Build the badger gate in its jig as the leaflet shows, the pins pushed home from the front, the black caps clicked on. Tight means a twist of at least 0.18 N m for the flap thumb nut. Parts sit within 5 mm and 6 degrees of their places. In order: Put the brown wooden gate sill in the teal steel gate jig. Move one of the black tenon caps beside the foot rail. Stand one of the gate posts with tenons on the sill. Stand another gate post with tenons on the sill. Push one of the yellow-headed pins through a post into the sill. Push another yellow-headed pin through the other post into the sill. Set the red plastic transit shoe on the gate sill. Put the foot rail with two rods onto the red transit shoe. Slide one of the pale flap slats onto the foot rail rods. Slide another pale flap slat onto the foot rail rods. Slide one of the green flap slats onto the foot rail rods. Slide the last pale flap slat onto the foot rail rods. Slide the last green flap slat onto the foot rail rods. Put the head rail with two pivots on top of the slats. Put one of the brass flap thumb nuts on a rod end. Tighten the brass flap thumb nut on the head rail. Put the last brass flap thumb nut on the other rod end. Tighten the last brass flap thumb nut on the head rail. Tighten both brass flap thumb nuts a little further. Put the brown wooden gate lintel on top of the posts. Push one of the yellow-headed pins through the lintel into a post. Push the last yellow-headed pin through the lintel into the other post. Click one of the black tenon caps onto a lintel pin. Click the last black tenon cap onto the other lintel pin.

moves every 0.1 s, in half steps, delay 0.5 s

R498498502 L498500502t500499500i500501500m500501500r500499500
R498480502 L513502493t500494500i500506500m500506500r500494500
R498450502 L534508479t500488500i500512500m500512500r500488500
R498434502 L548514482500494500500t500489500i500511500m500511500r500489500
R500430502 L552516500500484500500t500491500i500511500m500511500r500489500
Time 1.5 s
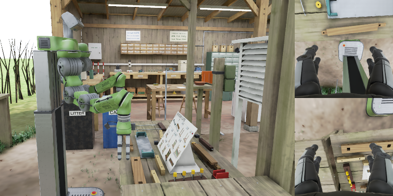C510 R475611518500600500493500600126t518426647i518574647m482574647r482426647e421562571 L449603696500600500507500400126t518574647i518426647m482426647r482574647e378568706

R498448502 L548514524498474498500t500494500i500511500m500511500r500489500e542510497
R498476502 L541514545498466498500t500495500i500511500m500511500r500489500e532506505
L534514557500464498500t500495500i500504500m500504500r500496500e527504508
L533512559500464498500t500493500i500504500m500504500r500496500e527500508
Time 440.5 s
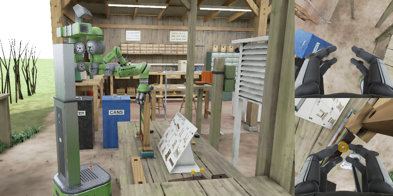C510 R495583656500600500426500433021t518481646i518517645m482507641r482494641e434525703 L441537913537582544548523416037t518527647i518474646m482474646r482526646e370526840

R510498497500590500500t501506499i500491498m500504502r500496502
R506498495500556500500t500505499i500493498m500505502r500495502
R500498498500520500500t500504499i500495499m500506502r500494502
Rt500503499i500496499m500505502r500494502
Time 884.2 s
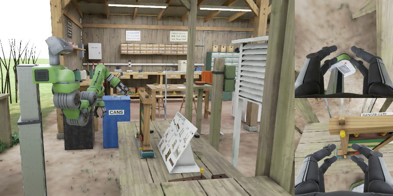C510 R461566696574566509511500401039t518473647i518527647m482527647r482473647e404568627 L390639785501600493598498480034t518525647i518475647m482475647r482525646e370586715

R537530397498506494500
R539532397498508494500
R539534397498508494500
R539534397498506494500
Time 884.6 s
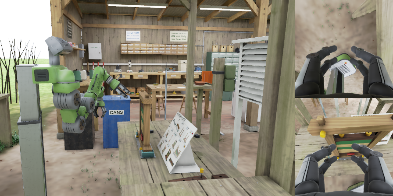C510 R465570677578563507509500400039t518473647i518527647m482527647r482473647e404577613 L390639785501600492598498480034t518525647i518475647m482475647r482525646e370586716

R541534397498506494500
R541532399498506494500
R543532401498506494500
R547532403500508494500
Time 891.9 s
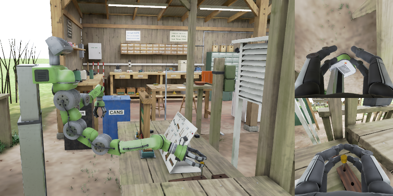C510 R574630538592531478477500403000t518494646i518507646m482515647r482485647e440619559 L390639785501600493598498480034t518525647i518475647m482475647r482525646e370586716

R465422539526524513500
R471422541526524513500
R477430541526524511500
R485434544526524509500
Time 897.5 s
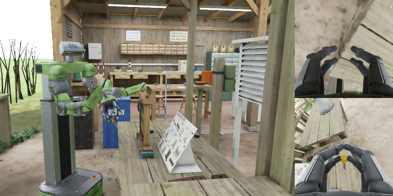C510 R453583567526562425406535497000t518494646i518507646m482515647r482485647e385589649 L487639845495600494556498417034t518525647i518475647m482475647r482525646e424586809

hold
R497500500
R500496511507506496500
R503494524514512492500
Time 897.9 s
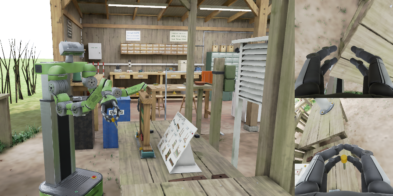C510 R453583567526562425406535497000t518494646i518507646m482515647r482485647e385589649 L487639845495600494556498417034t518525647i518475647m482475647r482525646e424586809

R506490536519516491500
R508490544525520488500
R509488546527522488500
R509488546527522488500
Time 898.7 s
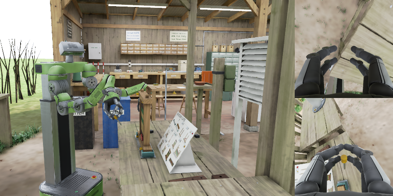C510 R455582576521571433411542516000t518494646i518507646m482515647r482485647e389584650 L487639845495600494556498417034t518525647i518475647m482475647r482525646e424586809

R507490546527522488500
R507490546527520488500
R508490544527520488500
R507490543527522488500
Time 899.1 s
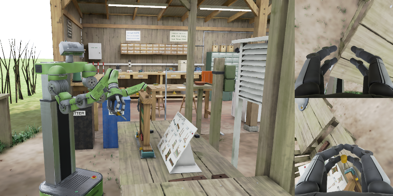C510 R458580586518582445419544539000t518494646i518507646m482515647r482485647e392576651 L487639845495600494556498417034t518525647i518475647m482475647r482525646e424586809

R505490544526522487500
R507490546526522487500e496476504 Le503502500
R507490546529520487500
R505490544529520487500
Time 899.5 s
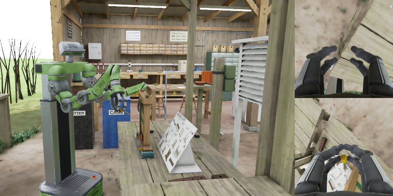C510 R460578597518589459432542560000t518494646i518507646m482515647r482485647e394569652 L487639845495600494556498417034t518525647i518475647m482475647r482525646e424586809

R505492544526522487500
R508490544526522487500
R507492546527522488500
R505490544527522488500
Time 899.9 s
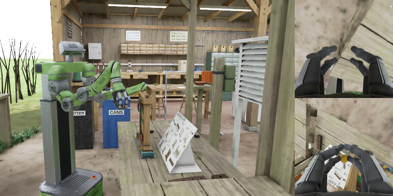C510 R463576607522594474447534578000t518494646i518507646m482515647r482485647e394564653 L487639845495600494556498417034t518525647i518475647m482475647r482525646e424586809

R505490544527520488500
R505492544526520487500
R504494537523518490500
R502494528517514492500
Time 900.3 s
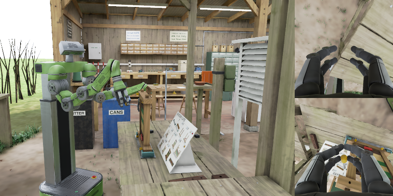C510 R465574618528595489464521591000t518494646i518507646m482515647r482485647e394562653 L487639845495600494556498417034t518525647i518475647m482475647r482525646e424586809

R499496514509508495500
hold
hold
hold
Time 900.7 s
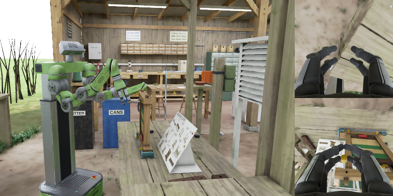C510 R467573628536593502481506598000t518494646i518507646m482515647r482485647e392564654 L487639845495600494556498417034t518525647i518475647m482475647r482525646e424586809

R496498498
R497498500
R506498500503498503500
R514496503503498506500
R517498504500498506500e515476502 Le503502500
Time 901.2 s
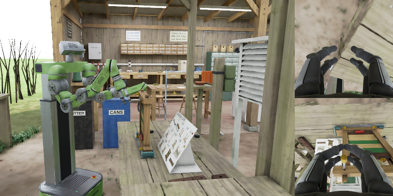C510 R468572631539592505486500599000t518494646i518507646m482515647r482485647e392566654 L487639845495600494556498417034t518525647i518475647m482475647r482525646e424586809

R515498502e513486502
R513496502e510492502 Le503502500
R507498502e508498500
R503498500e506500497
Re503502497
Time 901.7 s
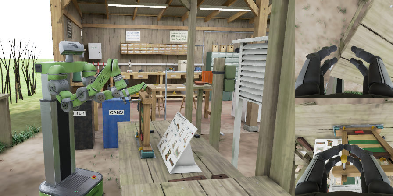C510 R470572632537593507485499599000t518494646i518507646m482515647r482485647e394563654 L487639845495600494556498417034t518525647i518475647m482475647r482525646e424586809

hold
hold
hold
hold
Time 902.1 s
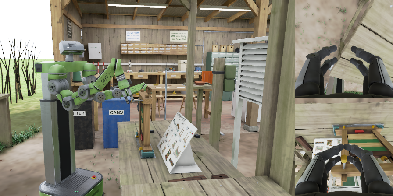C510 R473572632535593506485499599000t518494646i518507646m482515647r482485647e396560655 L487639845495600494556498417034t518525647i518475647m482475647r482525646e424587809

R496498498
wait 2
R503498500501500499500
R510498502
R520498504
R528498504
R531498504
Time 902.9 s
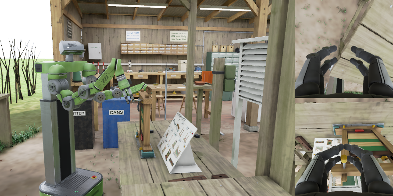C510 R474572632536593506485499599000t518494646i518507646m482515647r482485647e396560655 L487639845495600494556498417034t518525647i518475647m482475647r482525646e424586809

R529498505
R527498505
R522498504
R515498502
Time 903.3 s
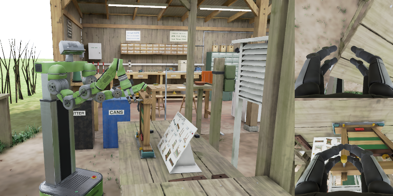C510 R477572633536593507485499599000t518494646i518507646m482515647r482485647e398560654 L487639845495600494556498417034t518525647i518475647m482475647r482525646e424586809

R507496502
hold
R497498500
hold
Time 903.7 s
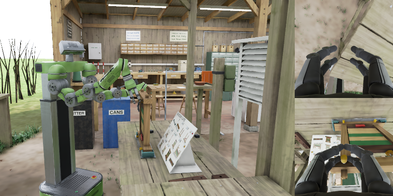C510 R485572634536593507485498599000t518494646i518507646m482515647r482485647e403558654 L487639845495600494556498417034t518525647i518475647m482475647r482525646e424587809

hold
hold
Rt500501499i500499499m500496498r500505498 Lt500504500i500496500m500496500r500504500
Rt500493500i500506500m500501499r500500499
Rt500486501i500514501m500507500r500494500
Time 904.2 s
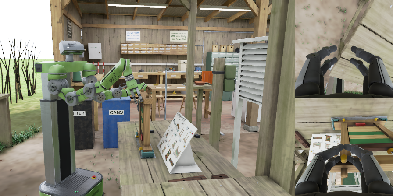C510 R487572634536593507485499599000t518494646i518507646m482515647r482485647e405557654 L487639845495600494556498417034t518525647i518475647m482475647r482525646e424587809

Rt500484501i500515501m500508500r500492500
Ri500511501m500507501r500493500
Rm500504500
hold
hold
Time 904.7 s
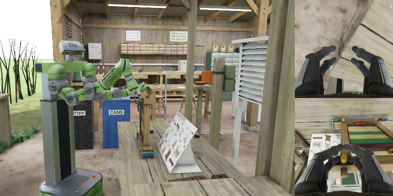C510 R487572634536593507485499599004t518490646i518510646m482516646r482484647e405557654 L487639845495600494556498417040t518528647i518472647m482472647r482528647e424586809

R494492497 L501498486500496500500
R489478497 L506500462500490500500
R480458496 L513500437501484499500
R473438495 L516502414503478500500
R473420495 L520502403503474500500
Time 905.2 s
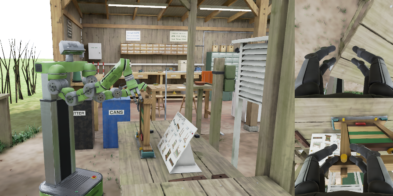C510 R487572634536593507485499599030t518476647i518523647m482523647r482476647e405557654 L487639845495600494556498417042t518529647i518471647m482471647r482529647e424586809

R479408495 L521504399501472499500
R487412498501500501500 L521504402501474499500
R493426498 L521504402500474500500
R496452498 L522504403500474500500
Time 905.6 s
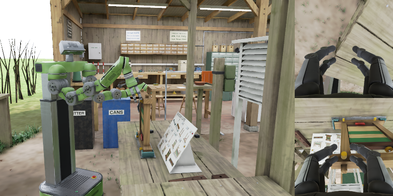C510 R485567634536593507485499599031t518476647i518523647m482524646r482476647e404554654 L489639837496600494562498422042t518529647i518471647m482471647r482529647e423589805

R497478500 L523504400501474499500
L523502400503474500500
L520502400501472501500
L521502402501472499500
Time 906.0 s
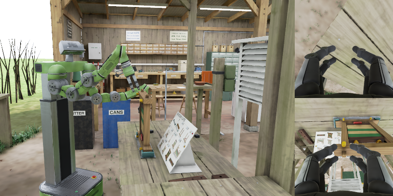C510 R481549633536593507485498599031t518476647i518523647m482524646r482476647e402537654 L493640816498600496576499436042t518529647i518471647m482471647r482529647e423594794

R494498500 L522502403500474497500
L521502402501474499500
L521502402501474499500
L521504402501474499500
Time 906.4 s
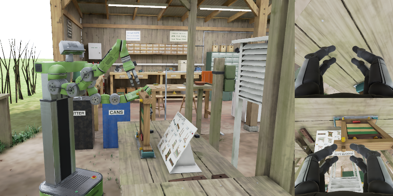C510 R481543633535593507485498599031t518476647i518523647m482524646r482476647e402530654 L498642794498600497588500452042t518529647i518471647m482471647r482529647e425597785

L521502402501474499500
L519502412501476499500
L516500428500480497500
L509500454499486499500
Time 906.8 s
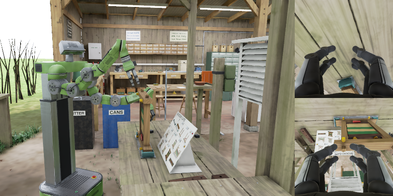C510 R481542633536593507485498599031t518476647i518523647m482524646r482476647e402530654 L503642772499600499596501471042t518529647i518471647m482471647r482529647e429599775

L501498480
L497498497
hold
hold
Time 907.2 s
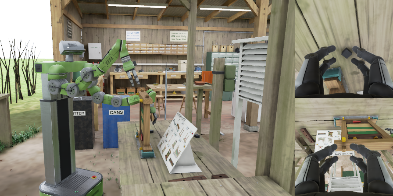C510 R481542633536593507485498599031t518476647i518523647m482524646r482476647e402530654 L508644751499600500600501490042t518529647i518471647m482471647r482529647e434598765

hold
hold
R497500503 L500498503
hold
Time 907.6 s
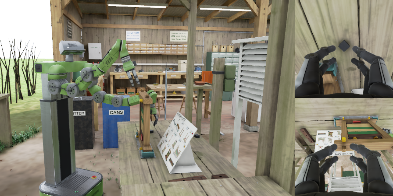C510 R481542633536593507485498599031t518476647i518523647m482524646r482476647e402530654 L509644745499600500600501496042t518529647i518471647m482471647r482529647e436597762

hold
hold
L496510501
L496524501
L496540501
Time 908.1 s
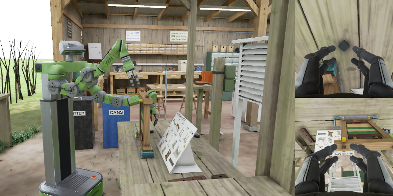C510 R481543633536593507485498599031t518476647i518523647m482524646r482476647e402530654 L510644745500600500600500496042t518529647i518471647m482471647r482529647e436597762

L497548503e497532500
L496550501501498499500e496530501
L497544500
L497530500
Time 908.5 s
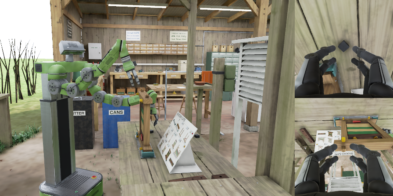C510 R481543633536593507485498599031t518476647i518523647m482524646r482476647e402530654 L510645745500600500600500496042t518529647i518471647m482471647r482529647e436598762

L497520500
hold
L499500501
hold
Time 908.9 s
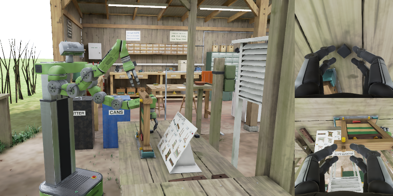C510 R482543633535593507485498599031t518476647i518523647m482524646r482476647e402530654 L509655746500600500600500497042t518529647i518471647m482471647r482529647e435604762

hold
Lt500497500i500504500m500503500r500497500
Lt500495500i500506500m500506500r500495500
Lt500495500i500506500
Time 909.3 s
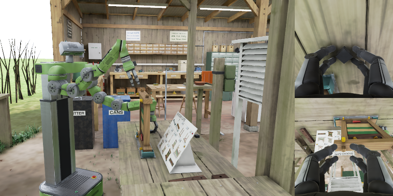C510 R481543633536593507485498599031t518476647i518523647m482524646r482476647e402530654 L509660745500600501600500497042t518529647i518471647m482471647r482529647e434605762

Lt500495500i500506500m500506500r500495500
Lt500495500i500506500m500506500r500495500
Lt500495500i500506500m500506500r500495500
Lt500495500i500506500m500506500r500495500
Lt500495500i500506500m500506500r500495500
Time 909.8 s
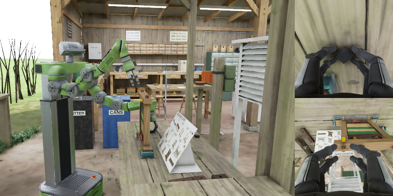C510 R481543633536593507485498599031t518476647i518523647m482524646r482476647e402530654 L509660745500600501600500497036t518526647i518474647m482473647r482527646e434605762

Lt500495500i500506499m500506499r500495500
Lt500495500i500506499m500506499r500495500
Lt500495500i500506500m500506500r500495500
Lt500494498i500509497m500509497r500491497
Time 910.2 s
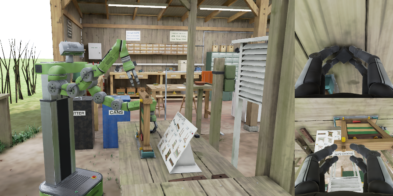C510 R481543633536593507485498599031t518476647i518523647m482524646r482476647e402530654 L509660745500600501600500497023t518520647i518481647m482480647r482521646e434605762

Lt500480490i500529484m500529484r500471485
Lt500468479i500543466m500543467r500457468
L497496500t500466476i500546461m500546462r500454463
L497490500i500545462m500545463r500455464
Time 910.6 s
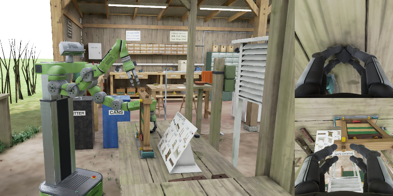C510 R481543633536593507485498599031t518476647i518523647m482524646r482476647e402530654 L509660745500600501600500497011t518514647i518487647m482486647r482516647e434605762

L497482500t498469479i500545463
L497470500
L497456500500502500500
L493444490500506500500
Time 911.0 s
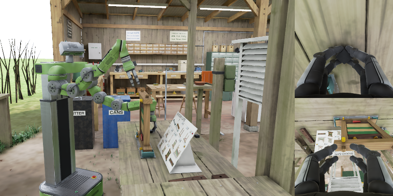C510 R482543633536593507485498599031t518476647i518523647m482524646r482476647e402530654 L509660745500600501600500497004t519510645i518490646m482490645r482512645e434605762

L487438477500510500500
L482436460500516500500
L478438447500520500500
L479450451501518501500
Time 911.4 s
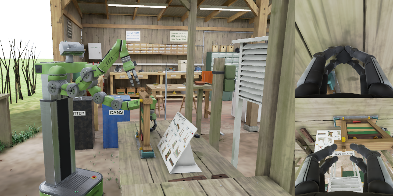C510 R482543633536593507485498599031t518476647i518523647m482524646r482476647e402530654 L509655745500600501600500497003t520509644i518490646m482490645r482512645e434604762

L483464464501514501500
L490480480499508501500
L495492494
hold
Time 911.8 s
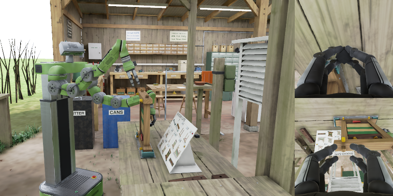C510 R481543633536593507485498599031t518476647i518523647m482524646r482476647e402530654 L507642739501600500599499487003t520509644i518490646m482490645r482512645e434599759

hold
L497498503
R496494501 L497492503
R496484501e503488497 L499484501e504484499
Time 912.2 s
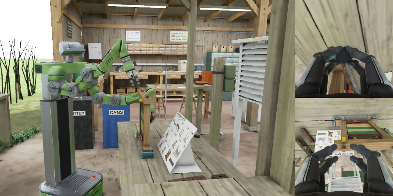C510 R481543633536593507485498599031t518476647i518523647m482524646r482476647e402530654 L504636732500600500598500479003t520509644i518490646m482490645r482512645e433595755

R496472501e503476497 L499472501e503472497
R496462501e503464497 L496460501e503464497
R496454501e503456497 L496452501e503458497
R496448501e503452497 L497448500e504452499
R496450501e503454497 L499450501t498470480i501545462m501544463r501454464e504452499
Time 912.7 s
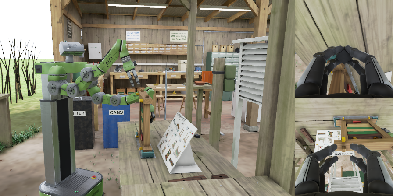C510 R482542633536593507485498599031t518476647i518523647m482524646r482476647e402530654 L504635732500600500598500479003t520509644i518490646m482490645r482512645e433594756

R496456501e503460497 L499456501e503456497
R496460501e503462497 L497460503e501458499
R496460501e501462499 L496458501i501545463m501544463r501454464e501458499
R496456501e504460499 L497456500e503458497
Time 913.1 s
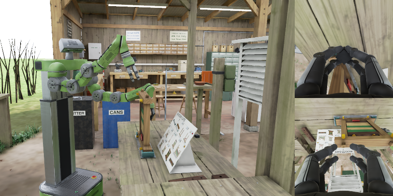C510 R481534633536593507485498599031t518476647i518523647m482524646r482476647e402522654 L504627732500600500598500479003t520509644i518490646m482490645r482512645e433587755

R496456501e504458499 L497454500i501545463m501544463r501454464e504458499
R497456503e503458500 L499454501i501545463m501544463r501454464e504456499
R497456503e503460500 L497456503t497471481i501545463m501544463r501454464e504456499
R496458501e503462497 L496458501i501545463m501544463r501454464e501458499
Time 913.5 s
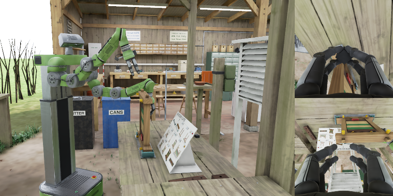C510 R481524633536593507485498599031t518476647i518523647m482524646r482476647e402512654 L504618732500600500598500479003t520509644i518490645m482490645r482512645e433577755

R496460501e503462497 L497458500i501545463m501545463r501454464e503458497
R496460501e501464499 L497458500i501545463m501545463r501455465e504460499
R496460501e501464499 L497460503i501545463m501545463r502455465e504460499
R494458503e501462499 L497458503i502545462m502544463r502455464e504458499
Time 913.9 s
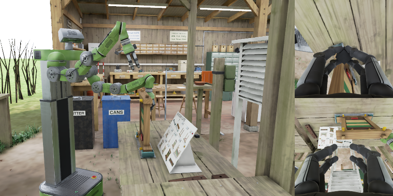C510 R482515633536593507485498599031t518476647i518523647m482524646r482476647e402502654 L504608732500600500598500479003t520509644i518490646m482490645r482512645e433567755

R494458503e503462497 L497456500i502545462m502544463r502455464e504458499
R496460501e503462497 L497458500i502545462m502545463r502455464e503460497
R496464501e503466497 L496462501i502545462m502545463r502455464e503462497
R496470501e503474497 L497470503i502545462m502545463r502455464e501466499
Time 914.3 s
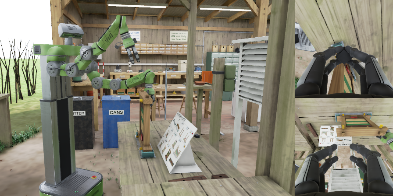C510 R482506633536593507485498599031t518476647i518523647m482524646r482476647e402493654 L504599732500600500598500479003t519509645i518490646m482490645r482512645e433558755

R496480501e504484499 L499480501i502545462m502545463r502455464e501476499
Re504494499 Li502545462m502545463r502455464e501488499
Li502545462m502545463r502455464
Li502545462m502545463r502455464
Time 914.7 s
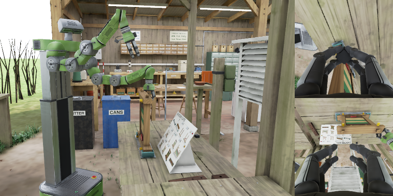C510 R482497633536593507485498599031t518476647i518523647m482524646r482476647e402485654 L504590732500600500598500479003t519509645i518490645m482490645r482512645e433549755

L496496501i502545462m502545463r502455464
R494498503 Li502545462m502545463r502455464
L496492501500502500500i502545462m502545463r502455464
L492466494500508500500i502545462m502545462r502455464
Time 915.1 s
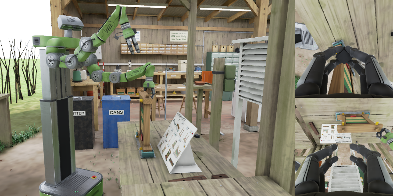C510 R482493633536593507485498599031t518476647i518523647m482524646r482476647e402480654 L504586732500600500598500479003t519509645i518490645m482490645r482512645e433544756

L489436485500514500500i502545462m502545462r502455464
L487416477501518499500i502545462m502545462r502455464
L484410468501522499500i502545462m502545462r502455464
L482410460500524500500i502545462m502545462r502455464
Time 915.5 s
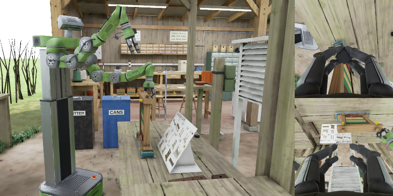C510 R482493633536593507485498599031t518476647i518523647m482524646r482476647e402480654 L504586732500600500598500479003t519509645i518490645m482490645r482512645e433544756

L479418451499524501500i502545462m502545462r502455464
L476434438500522500500t497471482i502545462m502545463r502455464
L469450425500524500500i502545462m502545463r502454464
L465472424500524500500i502545462m502545463r502454464e489462461
